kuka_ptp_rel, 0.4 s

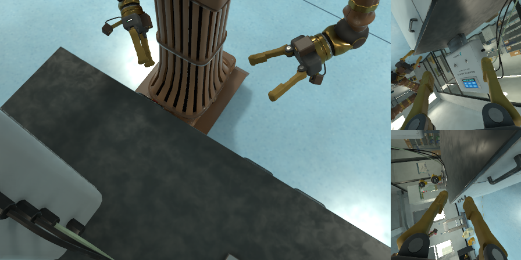R joints 94 8 40 125 154 -68 59, 382 73 474, 60 74 -31, -45 0 -89, 34. L joints 157 32 -57 132 80 -75 -3, 337 395 619, 76 -55 -36, 63 75 20, 100. Torso joints 419. Camera 769 454 1271, -33 -17 -93, -54 84 4

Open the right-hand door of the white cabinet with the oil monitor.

R: PTP_REL {A1 -0.92, A2 -0.37, A3 -0.51, A4 -0.94, A5 -0.74, A6 -0.17, A7 0.35}
L: PTP_REL {A1 -0.72, A2 1.19, A3 0.64, A4 -0.29, A5 0.32, A6 0.47, A7 -1.01}
SET_torso({t1 -33.6})
